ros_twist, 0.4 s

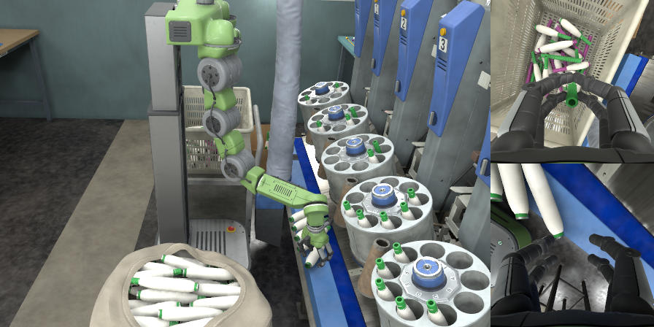R 427 -391 548, 14 11 -98, 62 -79 0, 52, tips 18 -34 146, 18 34 147, -18 34 147, -18 -34 147. L 130 614 878, -7 25 -97, 96 27 1, 0, tips 18 6 142, 18 -4 141, -18 -14 146, -18 15 146. Base. Camera 63 -1465 1566, 7 86 -50, 100 -7 3

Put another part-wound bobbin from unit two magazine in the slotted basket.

right_twist: {linear: {x: -0.001, y: -0.001, z: 0.000}, angular: {x: 0.00, y: 0.00, z: 0.00}}
right_gripper: {position: 0.052}
right_thumb: {thumb_x: 0.000, thumb_y: 0.000, thumb_z: 0.000}
right_index: {index_x: 0.000, index_y: 0.000, index_z: 0.000}
right_middle: {middle_x: 0.000, middle_y: 0.000, middle_z: 0.000}
right_ring: {ring_x: 0.000, ring_y: 0.000, ring_z: 0.000}
left_twist: {linear: {x: -0.051, y: -0.113, z: -0.170}, angular: {x: -0.45, y: -0.17, z: 0.39}}
left_gripper: {position: 0.007}
left_thumb: {thumb_x: 0.000, thumb_y: 0.047, thumb_z: 0.022}
left_index: {index_x: 0.000, index_y: -0.065, index_z: 0.034}
left_middle: {middle_x: 0.000, middle_y: -0.064, middle_z: 0.037}
left_ring: {ring_x: 0.000, ring_y: 0.063, ring_z: 0.035}
cmd_vel: {linear: {x: 0.000, y: 0.000}, angular: {z: 0.000}}
